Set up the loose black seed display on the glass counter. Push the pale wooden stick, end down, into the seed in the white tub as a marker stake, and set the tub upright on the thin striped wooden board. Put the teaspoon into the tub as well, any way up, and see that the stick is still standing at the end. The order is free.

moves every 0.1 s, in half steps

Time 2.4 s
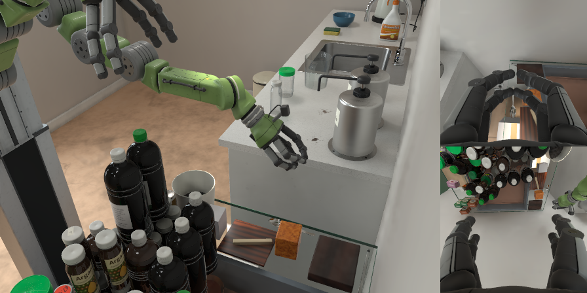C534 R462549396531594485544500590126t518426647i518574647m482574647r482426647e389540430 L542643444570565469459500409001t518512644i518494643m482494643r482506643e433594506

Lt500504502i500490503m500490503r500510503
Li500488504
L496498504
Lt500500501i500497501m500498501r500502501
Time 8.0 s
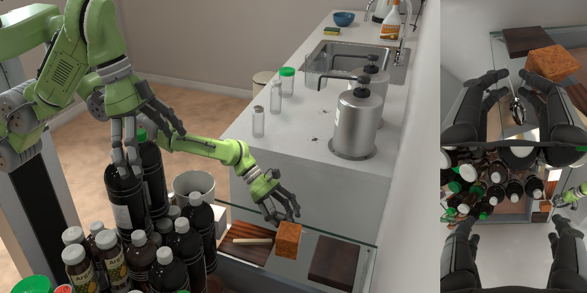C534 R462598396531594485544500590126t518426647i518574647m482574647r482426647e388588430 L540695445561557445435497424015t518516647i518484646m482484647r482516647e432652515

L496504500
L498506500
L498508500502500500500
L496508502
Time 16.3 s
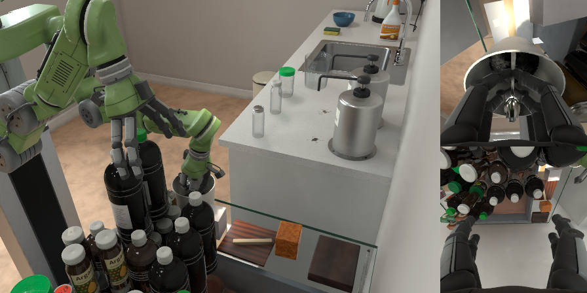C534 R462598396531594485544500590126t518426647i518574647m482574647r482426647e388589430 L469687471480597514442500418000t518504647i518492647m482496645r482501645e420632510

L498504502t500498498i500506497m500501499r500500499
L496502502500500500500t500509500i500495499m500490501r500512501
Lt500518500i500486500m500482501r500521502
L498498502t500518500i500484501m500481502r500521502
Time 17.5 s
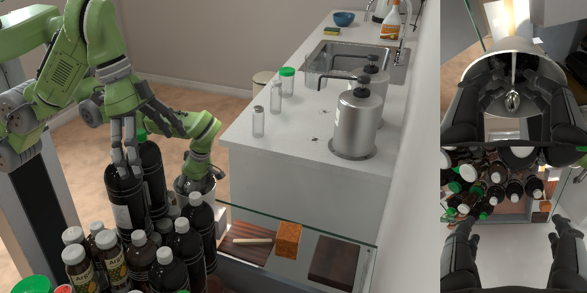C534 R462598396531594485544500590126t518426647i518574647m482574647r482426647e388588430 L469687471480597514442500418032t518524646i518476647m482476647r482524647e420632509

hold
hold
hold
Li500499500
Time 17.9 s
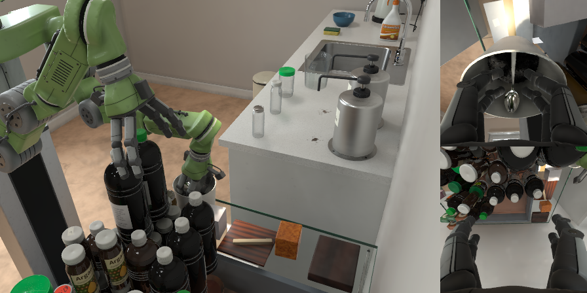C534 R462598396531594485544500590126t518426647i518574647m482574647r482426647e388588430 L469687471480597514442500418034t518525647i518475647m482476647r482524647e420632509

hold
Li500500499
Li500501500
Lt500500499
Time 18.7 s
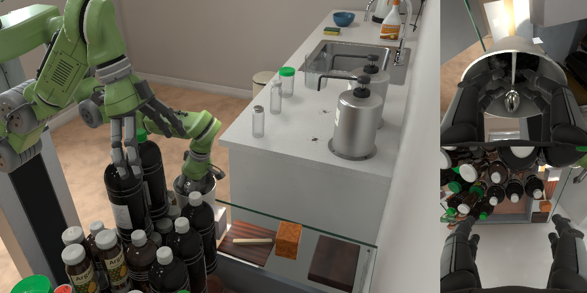C534 R462598396531594485544500590126t518426647i518574647m482574647r482426647e388588430 L469687471480597514442500418032t518524646i518476647m482476647r482524647e420632509

hold
hold
hold
hold
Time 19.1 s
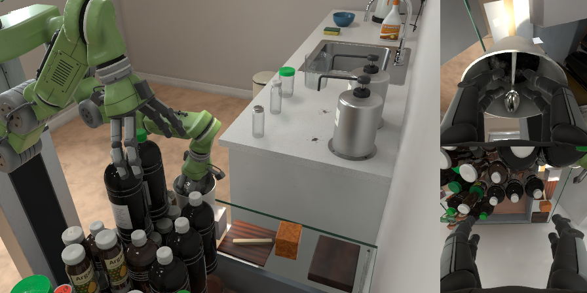C534 R462598396531594485544500590126t518426647i518574647m482574647r482426647e388588430 L469687471480597514442500418032t518524646i518476647m482476647r482524647e420632509

Lt500500501
hold
hold
hold
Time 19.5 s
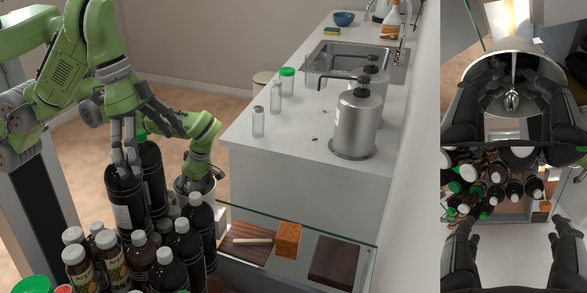C534 R462598396531594485544500590126t518426647i518574647m482574647r482426647e388588430 L469687471480597514442500418032t518524647i518476647m482476647r482524647e420632509

hold
hold
hold
Lt500499499
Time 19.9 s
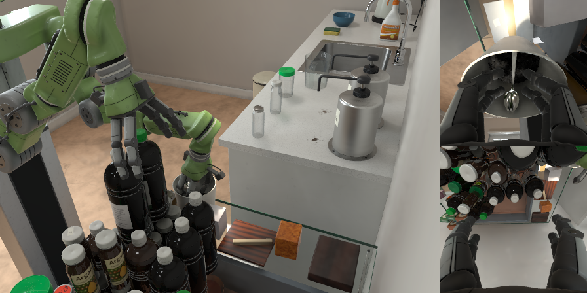C534 R462598396531594485544500590126t518426647i518574647m482574647r482426647e388588430 L469687471480597514442500418032t518524647i518476647m482476647r482524647e420632509

hold
hold
hold
Lt500501500
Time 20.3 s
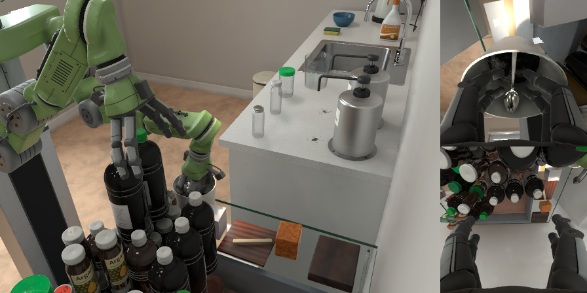C534 R462598396531594485544500590126t518426647i518574647m482574647r482426647e388588430 L469687471480597514442500418031t518523646i518476647m482476647r482524647e420632509

Lt500496500i500505500m500505500r500495500
hold
Li500505500m500505500r500495500
Li500504499m500504499r500496499
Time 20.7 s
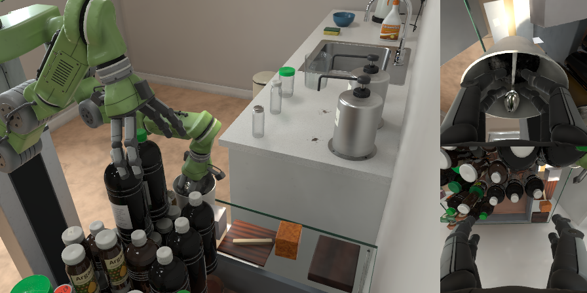C534 R462598396531594485544500590126t518426647i518574647m482574647r482426647e388588430 L469688471480597514442500418023t518520646i518480647m482480647r482520647e420632509

Lt500495498i500508497m500509497r500491497
Lt500491497i500513495m500513495r500487495
L498494502m500512496r500489496
L498490502498500498500t500504502i500494502m500494502r500506502
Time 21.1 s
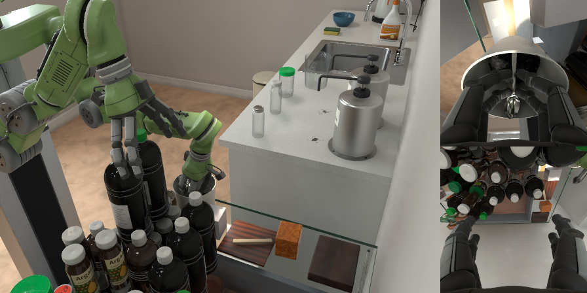C534 R462598396531594485544500590126t518426647i518574647m482574647r482426647e388588430 L469687471480597514442500418004t518512644i518492642m482492643r482508643e420632509

L498480502496500496500i500490504r500510504
L498470502497500494500
L500458500495500489500
L502448496491500487500
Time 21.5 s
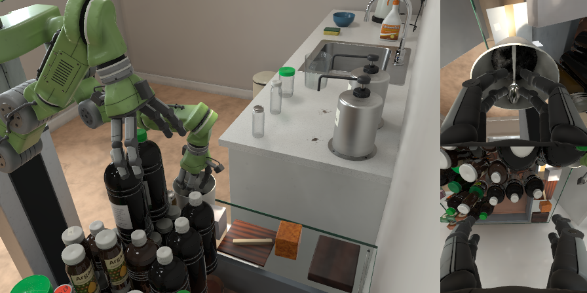C534 R462598396531594485544500590126t518426647i518574647m482574647r482426647e388588430 L470681471485598511442500418020t518518646i518483646m482483646r482517647e418630511

L509440493489500485500
L515436487488498483500
L527448473486498480500t500501500i500498500m500498500r500502500
L543470452486500478500
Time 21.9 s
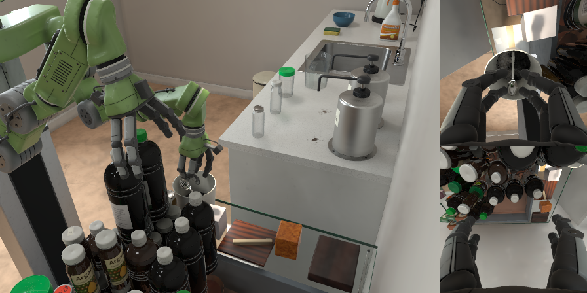C534 R462598396531594485544500590126t518426647i518574647m482574647r482426647e388588430 L474669467498600501443500418021t518519646i518482646m482482646r482518647e416627512

L555490437486498478500t500503500i500497500m500497500r500503500
L560504428484498478500t500502500
L562510426484498476500t500503500i500497500m500497500r500503500
L562510426484498476500
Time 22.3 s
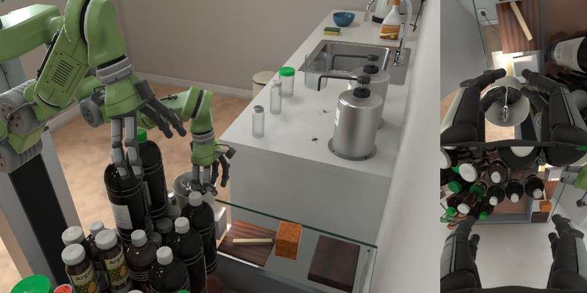C534 R462598396531594485544500590126t518426647i518574647m482574647r482426647e388588430 L488669452513599491444500417026t518521646i518479646m482479646r482521647e422631504

L560512428484498476500t500503500i500497500m500497500r500503500
L555516429486498477500
L549528437488498481500t500502500i500498500m500498500r500502500
L539544448489498485500
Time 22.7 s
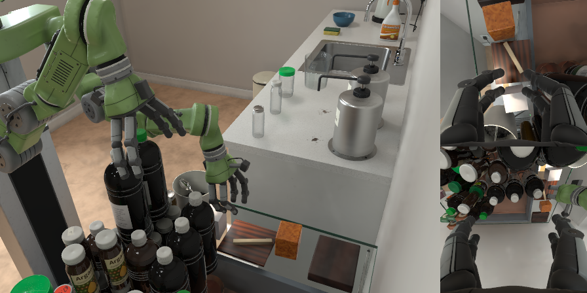C534 R462598396531594485544500590126t518426647i518574647m482574647r482426647e388588430 L499672437526595484446501416032t518524646i518476646m482476646r482524647e427630497

L526556458493500489500i500499500r500501500
L513562471
L506554484
L501538492
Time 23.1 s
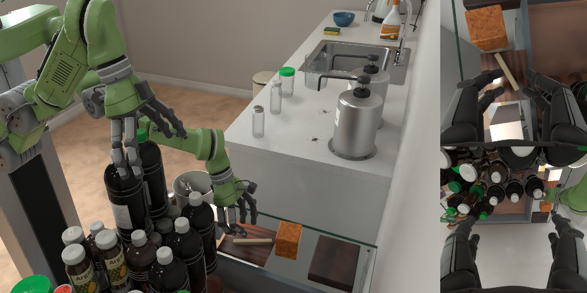C534 R462598396531594485544500590126t518426647i518574647m482574647r482426647e388588430 L505685428531593481446501416033t518525647i518475646m482476646r482525647e428631493

L498520498
L496508502
hold
hold
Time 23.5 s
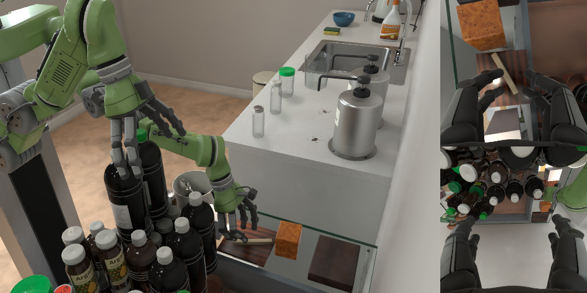C534 R462598396531594485544500590126t518426647i518574647m482574647r482426647e388588430 L505688428532593480446501416033t518525647i518475646m482476646r482525647e428631493

hold
hold
hold
L497496506
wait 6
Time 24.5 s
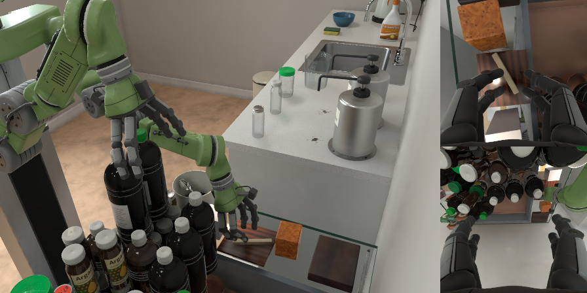C534 R462598396531594485544500590126t518426647i518574647m482574647r482426647e388588430 L506688428532593480446501416033t518525647i518475646m482476646r482525647e428631493

hold
L498500504
L496506504498500500500
L493514505498502500500
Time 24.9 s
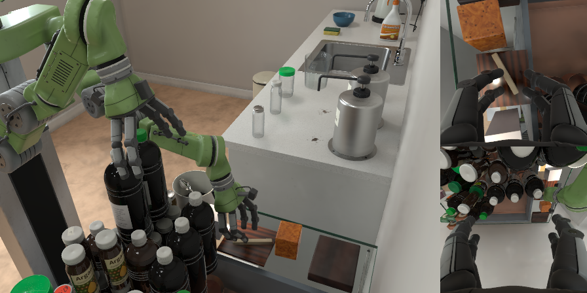C534 R462598396531594485544500590126t518426647i518574647m482574647r482426647e388588430 L506689428532593480446500416033t518525647i518475646m482476646r482525647e428632493

L493524505
L493532505500504500500
L496530504
L496524504
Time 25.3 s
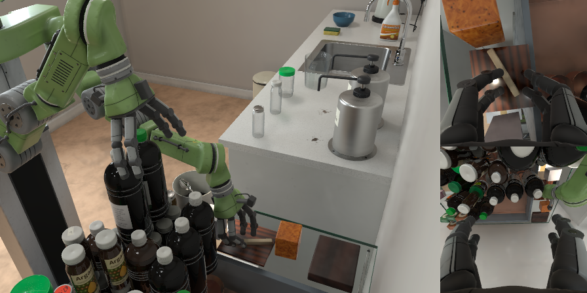C534 R462598396531594485544500590126t518426647i518574647m482574647r482426647e388588430 L505695428531593479444500417033t518525647i518475646m482476646r482525647e428635494

L496514504
L496508504
hold
hold
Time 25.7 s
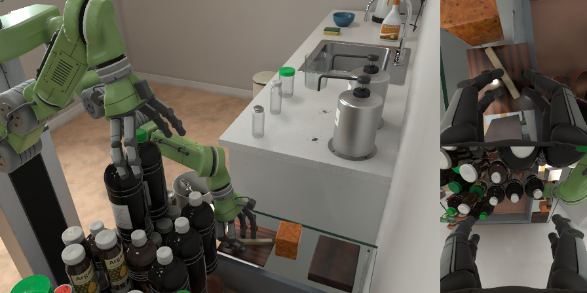C534 R462598396531594485544500590126t518426647i518574647m482574647r482426647e388588430 L505697428531593479444500417033t518525647i518475646m482475646r482524646e428636494

Lr500501500
Lt500497500i500502500m500502500r500498500
Lt500495500i500505500m500504500r500496500
hold
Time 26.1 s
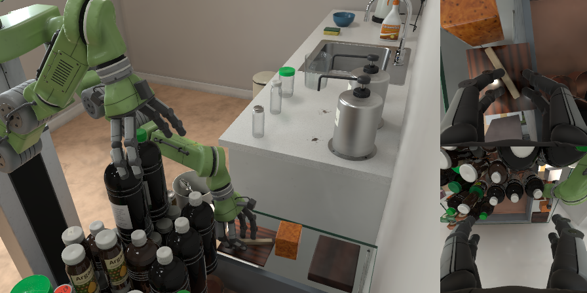C534 R462598396531594485544500590126t518426647i518574647m482574647r482426647e388588430 L505697428531593479444500417027t518521646i518478646m482477646r482523646e428635494

Lt500495500i500505500m500504500r500496500
Lt500495500i500505500m500504500r500496500
Lt500495500i500505500m500504500r500496500
Lt500495500i500505500m500504500r500496500
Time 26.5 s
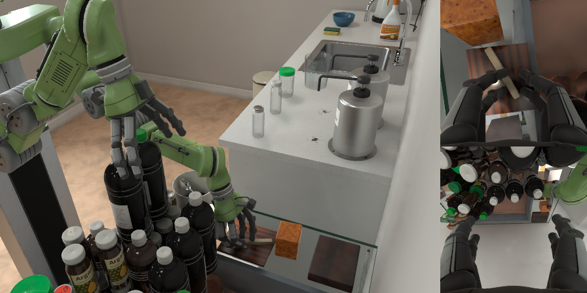C534 R462598396531594485544500590126t518426647i518574647m482574647r482426647e388588430 L505697428531593479444500417015t518515646i518484646m482481646r482520646e428635494

Lt500495500i500505500m500504500r500496500
Lt500495500i500505500m500504500r500496500
Lt500495500i500505500m500504500r500496500
Lt500495500i500505500m500504500r500495500
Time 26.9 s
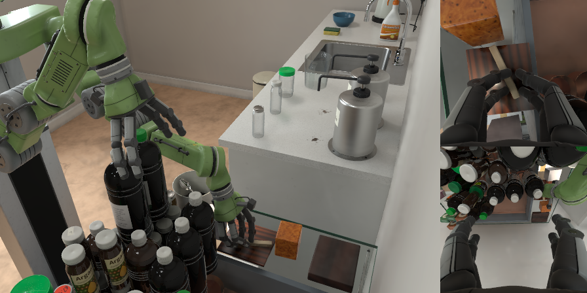C534 R462598396531594485544500590126t518426647i518574647m482574647r482426647e388588430 L505697428531593479444500417003t518509647i518490647m482485646r482517646e428635494

Lt500495500i500505500m500504500
Lt500496500i500505500m500502500r500495500
Lt500499499i500502499m500502499r500497499
Lt500498498i500504497m500505498r500495498
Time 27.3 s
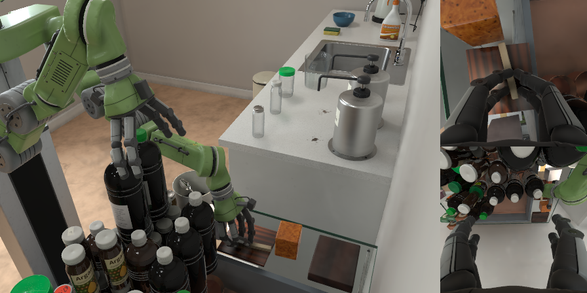C534 R462598396531594485544500590126t518426647i518574647m482574647r482426647e388588430 L505697428531593479444500417000t518506647i518492647m482486646r482515647e428635494

hold
Lt500496499i500505498m500506498r500494498
L496500504
L496494504
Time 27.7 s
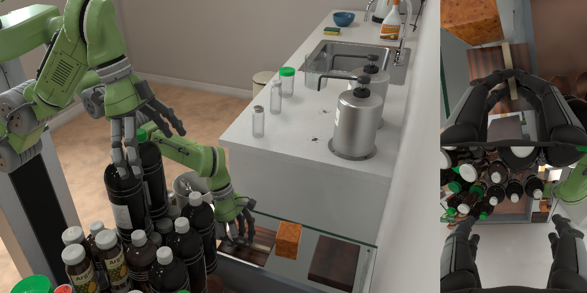C534 R462598396531594485544500590126t518426647i518574647m482574647r482426647e388588430 L505697428531593479444500417000t518505646i518493646m482487646r482514646e428635494

L497482506r500495499
L499468506
L499458510
L499456514
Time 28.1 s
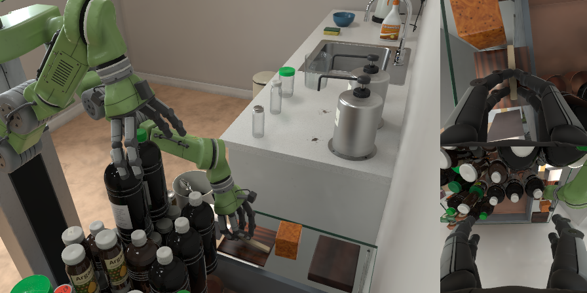C534 R462598396531594485544500590126t518426647i518574647m482574647r482426647e388588430 L505690429531593479444500417000t518505646i518493646m482487646r482514647e428634494

L499464512
L499478508
L500490504
L498496502
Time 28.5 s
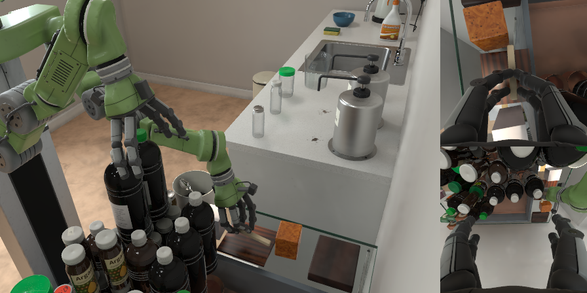C534 R462598396531594485544500590126t518426647i518574647m482574647r482426647e388588430 L506686430531593479444500417000t518505646i518493646m482487646r482514647e428633495

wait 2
Lt500498498
hold
Lt500498499
hold
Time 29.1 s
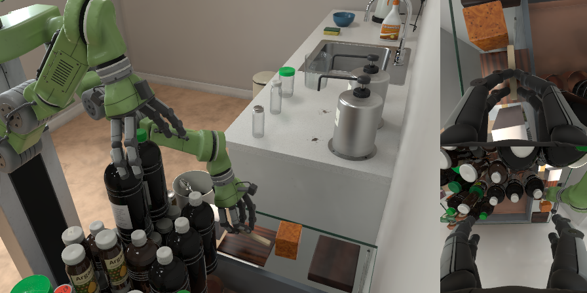C534 R462598396531594485544500590126t518426647i518574647m482574647r482426647e388588430 L506686430531593479444500417000t518506646i518493646m482487646r482514647e428633495

hold
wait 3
Li500504499
hold
Li500504498
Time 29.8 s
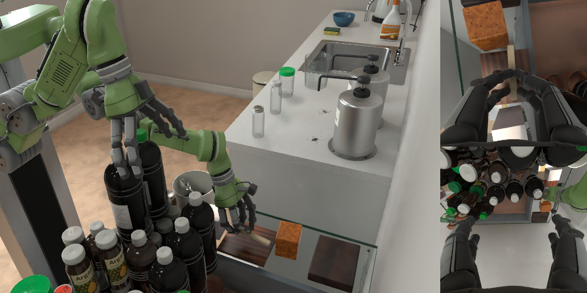C534 R462598396531594485544500590126t518426647i518574647m482574647r482426647e388588430 L506686430531593479444500417000t518506646i518493646m482487646r482514647e428633495

L497498506
L502496518
L508496537500500502500
L516496564500502502500
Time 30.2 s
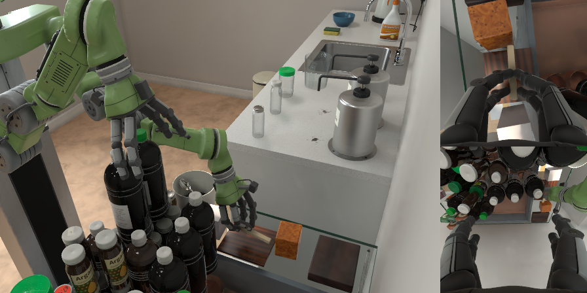C534 R462598396531594485544500590126t518426647i518574647m482574647r482426647e388588430 L507686433531593479444500417000t518506646i518493646m482487646r482514647e428634497

L523496587502502502500
L526498597502502502500
L523504595502502504500
L504524575504502504500
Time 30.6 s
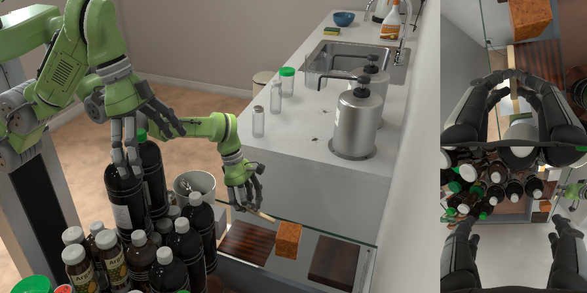C534 R462598396531594485544500590126t518426647i518574647m482574647r482426647e388588430 L512686450529593479443500418000t518506646i518493646m482487646r482514647e430640508

L489540551504502504500
L485544527
L491538511502500502500i500503499
L494530503
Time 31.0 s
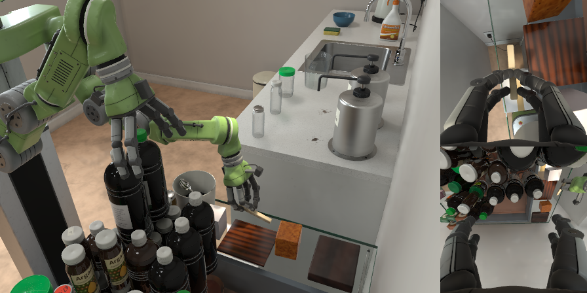C534 R462598396531594485544500590126t518426647i518574647m482574647r482426647e388588430 L511695460526594480442499419000t518506646i518493646m482487646r482514647e428647512

L496522502
L496516502
L498508500t500498499m500505499
Lt500503500i500498500m500501500r500499499
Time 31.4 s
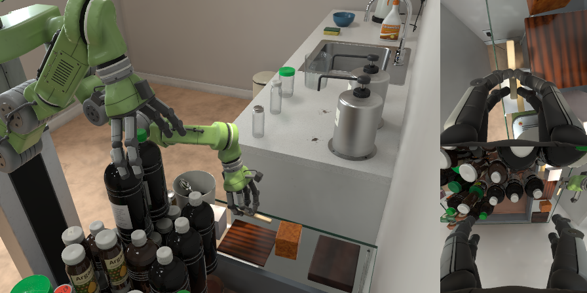C534 R462598396531594485544500590126t518426647i518574647m482574647r482426647e388588430 L510699460526595480442499419000t518506646i518493646m482487646r482514646e428648512

Lt500512500i500489500m500495500r500505500
Lt500516500i500485500m500491500r500508500
L498500502i500487500m500491500r500508500
Lm500492501r500507501
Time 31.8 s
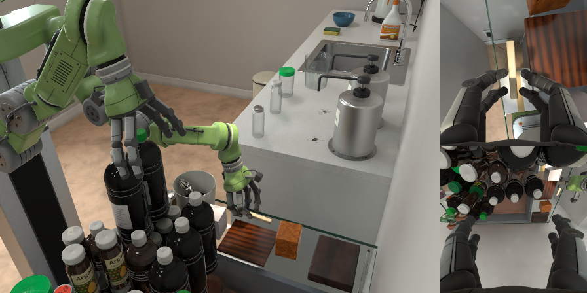C534 R462598396531594485544500590126t518426647i518574647m482574647r482426647e388588430 L510699460526595481442499419024t518521646i518480646m482481646r482519646e428648512

Lm500494501r500505500
Lm500495501
Li500500501r500503500
Lt500499500r500500501
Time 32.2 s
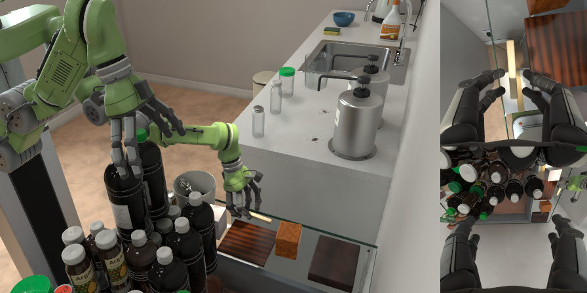C534 R462598396531594485544500590126t518426647i518574647m482574647r482426647e388588430 L510699460526595481442499419029t518522646i518477647m482477646r482524646e428648512

Li500501500m500497501r500498500
hold
Lm500498501r500498500
hold
Lm500498501
hold
Lm500499501
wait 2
Lm500499501
L498496502t500505500i500495500m500494501r500505500
L498484502500504500500m500493501
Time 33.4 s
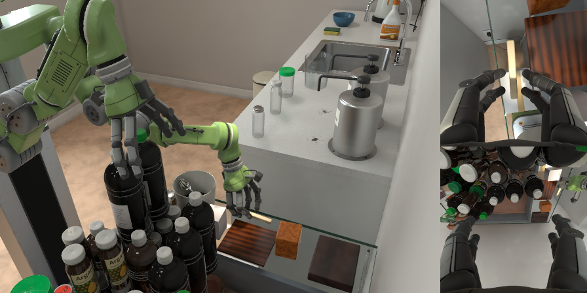C534 R462598396531594485544500590126t518426647i518574647m482574647r482426647e388588430 L510699460526595481442499419029t518523646i518477646m482476647r482523647e428648512

L498466500500508498500m500493501
L500438500498512498500t500507500i500492500m500493499r500507500
L498420502498516500500t500504500i500496500m500498499r500504500
L498410502500518498500t500508500i500492500m500494499r500508500
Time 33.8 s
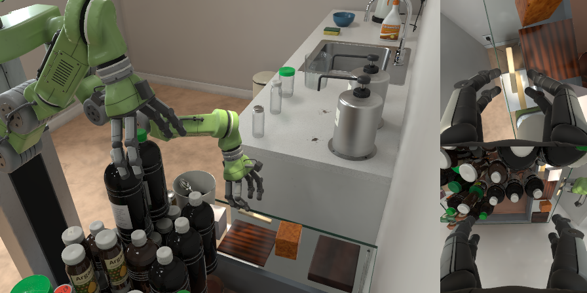C534 R462598396531594485544500590126t518426647i518574647m482574647r482426647e388588430 L511690460525594478436500423043t518529646i518471647m482469647r482529647e429643512

L494412503500520498500t500503500i500496500m500498500r500504500
L483412506500526500500t500508500i500492500m500493500r500508500
L467424511500530500500t500503500i500496500m500497500r500504500
L448446517498534500500t500508500i500492500m500492500r500508500
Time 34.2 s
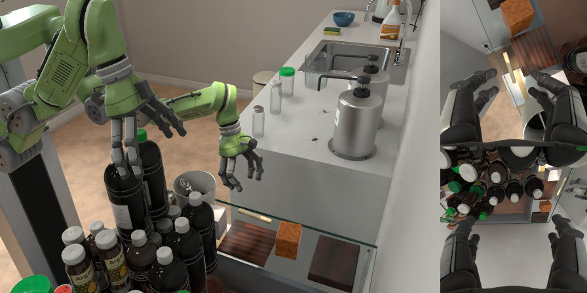C534 R462598396531594485544500590126t518426647i518574647m482574647r482426647e388588430 L507669461522594474422501438058t518537646i518463647m482463647r482537647e429636514

L432470521498536500500t500503500i500497500m500496500r500503500
L421490524500538500500t500508500i500492500m500492500r500508500
L415502526500538502500t500511500i500489500m500489500r500511500
L415508526500538502500t500515500i500484500m500484500r500516500
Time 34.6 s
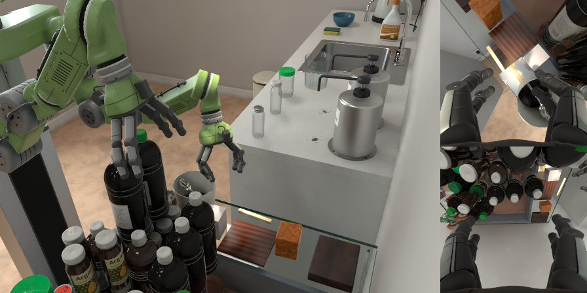C534 R462598396531594485544500590126t518426647i518574647m482574647r482426647e388588430 L491665465515593467408501462075t518546646i518455647m482455647r482545647e420640520

L415510526500538502500t500517500i500482500m500482500r500518500
L417510524500536502500t500516501i500482500m500482500r500518500
L428508521500530502500t500517500i500482500m500482500r500518500
L448506515500522504500m500488499r500512499
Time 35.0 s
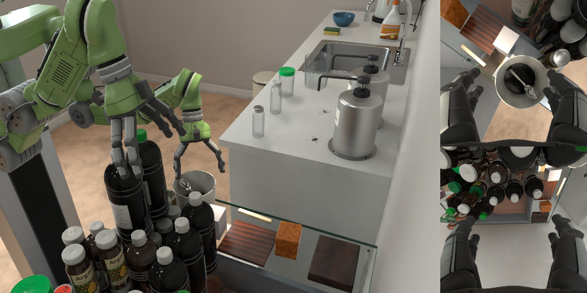C534 R462598396531594485544500590126t518426647i518574647m482574647r482426647e388588430 L474667470507593464401502487121t518568647i518432647m482431647r482569647e409645526

L469504509500514504500
L485504505t500502500
hold
hold
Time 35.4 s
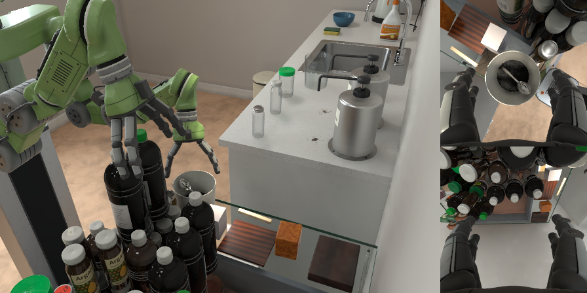C534 R462598396531594485544500590126t518426647i518574647m482574647r482426647e388588430 L470668471503593464400500493126t518575647i518426647m482426646r482574646e407645527

hold
hold
hold
L498498500
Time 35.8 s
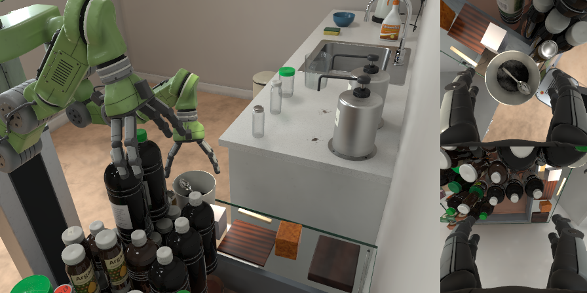C534 R462598396531594485544500590126t518426647i518574647m482574647r482426647e388588430 L470667471503593464400500493126t518575647i518426647m482426646r482574646e407645527

L498500498
hold
hold
hold
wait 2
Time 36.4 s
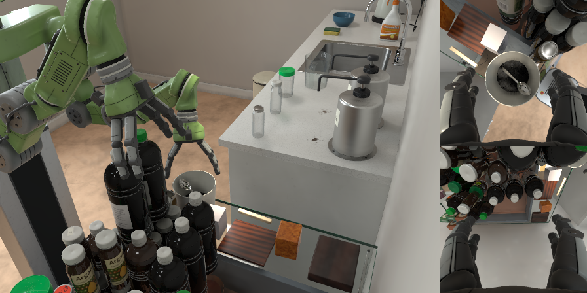C534 R462598396531594485544500590126t518426647i518574647m482574647r482426647e388588430 L470668471503593464400500493126t518575647i518426647m482426646r482574646e408645527

L498498502
hold
Lt500503498i500496498m500496499r500504499
Lt500512493i500487493m500487494r500513494
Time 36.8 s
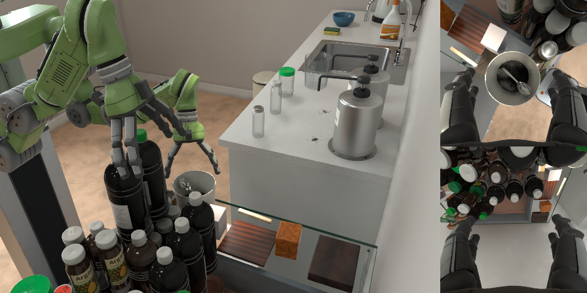C534 R462598396531594485544500590126t518426647i518574647m482574647r482426647e388588430 L470668471503593464400500493126t518575647i518426647m482426646r482574646e408645527

Lt500521485i500478486m500478487r500522487
Lt500522483i500477484m500477484r500523484
Li500483488
Li500491493
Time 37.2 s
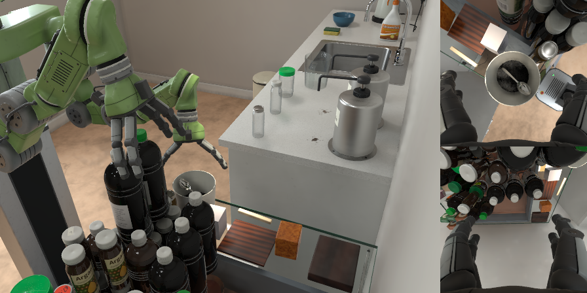C534 R462598396531594485544500590126t518426647i518574647m482574647r482426647e388588430 L470668471503593464400500493126t518599629i518401631m482401632r482599631e408645527

hold
hold
hold
hold
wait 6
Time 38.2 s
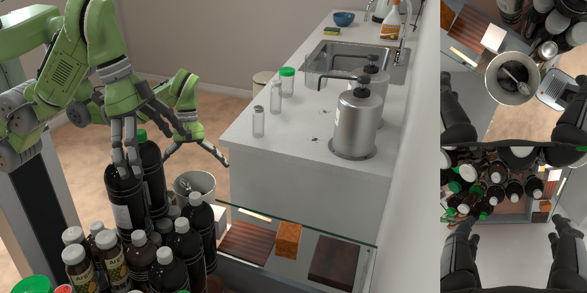C534 R462598396531594485544500590126t518426647i518574647m482574647r482426647e388588430 L470668471503593464400500493126t518601627i518398628m482398629r482601629e408645527

hold
L498506502t500496503i500505503m500505503r500495503
L498516500t500490508i500512507m500511507r500489507
L500528500t500489509i500513508m500513508r500487508
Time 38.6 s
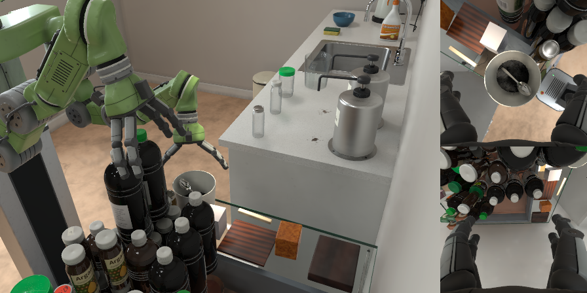C534 R462598396531594485544500590126t518426647i518574647m482574647r482426647e388588430 L470669471503593464400500493126t518599629i518401631m482401631r482598631e407646527

L500538500500502500500t500488509i500513508m500512508r500488508
L500540500t500499501i500501501m500501500r500499500
L500536500t500496502i500506503m500505502r500495502
L498530502t500499501i500501501m500503502r500498502
